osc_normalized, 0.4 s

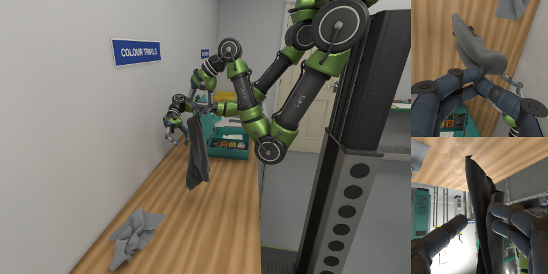R 575 43 1107, -52 63 -57, -77 -64 -1, 28, tips 0 -23 145, 12 22 146, -12 22 146. L 468 138 1278, 17 -3 -98, 98 8 17, 0, tips 0 4 142, 12 -7 145, -12 -8 145. Base. Camera 290 879 1494, 19 -90 -38, -98 -20 0

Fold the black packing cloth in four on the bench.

[-0.057, 0.099, -0.118, -0.044, -0.038, 0.313, 0.56, 0.000, 0.000, 0.000, 0.000, 0.000, 0.000, 0.000, 0.000, 0.000, 0.000, 0.000, 0.000, 0.000, 0.000, 0.000, 1.00, 0.000, 0.000, 0.000, 0.000, 0.000, 0.000, 0.000, 0.000, 0.000, 0.000, 0.000, 0.000]
